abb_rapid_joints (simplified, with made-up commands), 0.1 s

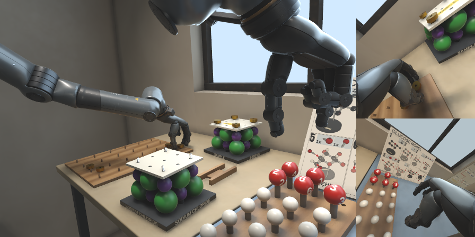R joints 47 111 -71 133 46 -48 86, 502 -400 244, 0 0 -100, 92 -40 0, 40, tips 17 8 124, 27 84 125, 6 44 75, -13 40 67. L joints 44 27 -52 55 23 -47 55, 732 208 28, 1 0 -100, -99 -16 0, 38, tips 17 -19 124, 26 -74 125, 6 -74 125, -13 -40 67. Torso joints 735. Base. Camera 174 -570 329, 57 80 -20, 80 -59 -8
T_ROB_R: MoveAbsJ [46.9,110.9,-70.7,132.7,46.0,-48.4,86.1], v10, fine, tool0;
T_ROB_R: g_MoveTo 39.6;
T_ROB_R: Set_thumb [17.2,7.8,123.6];
T_ROB_R: Set_index [26.9,83.9,124.8];
T_ROB_R: Set_middle [5.6,43.9,75.1];
T_ROB_R: Set_ring [-13.1,40.4,67.0];
T_ROB_L: MoveAbsJ [44.2,26.9,-51.7,54.7,23.0,-47.1,55.1], v10, fine, tool0;
T_ROB_L: g_MoveTo 38.0;
T_ROB_L: Set_thumb [17.1,-19.4,123.7];
T_ROB_L: Set_index [26.0,-73.6,124.6];
T_ROB_L: Set_middle [5.6,-74.1,124.6];
T_ROB_L: Set_ring [-13.1,-40.3,66.7];
Set_torso [734.5];
Set_base [0.0,0.0,0.0];

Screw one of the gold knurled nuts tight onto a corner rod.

T_ROB_R: MoveAbsJ [46.9,110.8,-70.6,132.6,46.0,-48.5,86.1], v10, fine, tool0;
T_ROB_R: g_MoveTo 39.5;
T_ROB_R: Set_thumb [17.1,8.2,123.6];
T_ROB_R: Set_index [26.8,83.8,124.7];
T_ROB_R: Set_middle [5.6,43.8,75.3];
T_ROB_R: Set_ring [-13.1,40.5,67.1];
T_ROB_L: MoveAbsJ [44.3,26.2,-51.9,53.2,22.8,-46.0,55.1], v60, fine, tool0;
T_ROB_L: g_MoveTo 38.1;
T_ROB_L: Set_thumb [17.0,-19.4,123.7];
T_ROB_L: Set_index [26.4,-73.8,124.6];
T_ROB_L: Set_middle [5.6,-74.8,124.6];
T_ROB_L: Set_ring [-13.1,-40.3,67.1];
